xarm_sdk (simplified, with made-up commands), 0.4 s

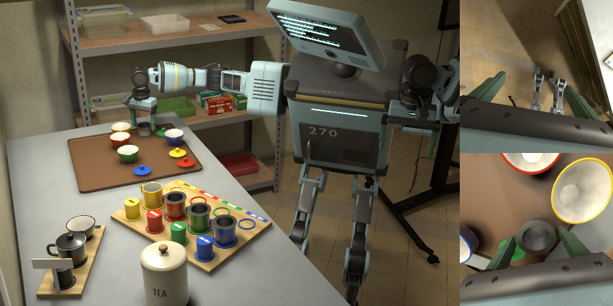R 5 -787 810, 0 0 -100, -9 -100 0, 81. L 391 203 1058, 0 0 -100, 0 -100 0, 110. Base. Camera 1640 151 1654, -84 -29 -46, -33 94 0
right.set_servo_cartesian([5.2, -786.9, 810.4, 179.8, -0.1, -5.1])
right.set_gripper_position(625)
left.set_servo_cartesian([391.5, 202.5, 1057.6, -180.0, 0.0, 0.0])
left.set_gripper_position(850)
base.move(0.0, 0.0, 0.0)

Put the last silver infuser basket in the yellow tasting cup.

right.set_servo_cartesian([5.2, -786.9, 810.4, 179.8, -0.1, -4.8])
right.set_gripper_position(478)
left.set_servo_cartesian([391.7, 202.6, 1057.5, -180.0, 0.0, 0.0])
base.move(0.0, -0.3, 0.0)
